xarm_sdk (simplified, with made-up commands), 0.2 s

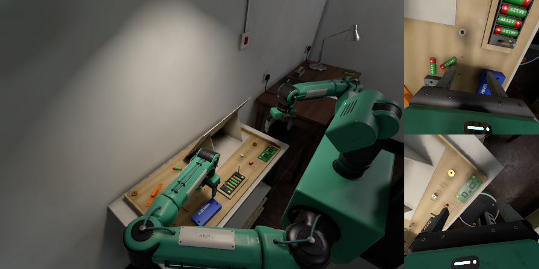R 355 -329 197, 1 0 -100, -69 -73 -1, 110. L 474 117 66, 0 0 -100, -100 5 0, 71. Camera 137 567 882, 47 -59 -65, -79 -62 -1
right.set_servo_cartesian([354.7, -329.4, 196.5, -179.6, -0.2, -43.2])
right.set_gripper_position(850)
left.set_servo_cartesian([474.2, 116.9, 65.5, -179.8, 0.0, -92.9])
left.set_gripper_position(551)

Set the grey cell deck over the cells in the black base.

right.set_servo_cartesian([354.9, -329.6, 195.9, -179.6, -0.2, -43.2])
left.set_servo_cartesian([513.3, 162.9, 69.9, -179.7, 0.3, -92.9])
